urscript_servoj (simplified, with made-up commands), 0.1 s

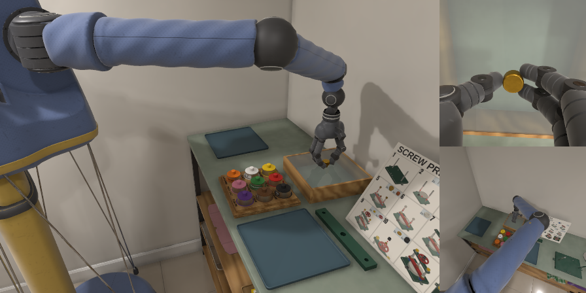R joints 89 49 -113 67 -67 7 -43, 863 -579 88, 0 0 -100, -89 45 -1, 20, tips 0 -24 177, 15 18 179, -15 18 179. Torso joints 874. Camera -100 -1161 749, 53 70 -47, 77 -63 -6
servoj([1.5517, 0.8605, -1.9690, 1.1776, -1.1780, 0.1303, -0.7566])
rq_move(222)
set_thumb([0.000, -0.024, 0.177])
set_index([0.015, 0.018, 0.179])
set_middle([-0.015, 0.018, 0.179])
set_torso([0.874])

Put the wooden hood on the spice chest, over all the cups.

servoj([1.5515, 0.8600, -1.9691, 1.1763, -1.1778, 0.1304, -0.7570])
rq_move(253)
set_thumb([0.000, -0.005, 0.170])
set_index([0.015, 0.008, 0.174])
set_middle([-0.015, 0.007, 0.174])
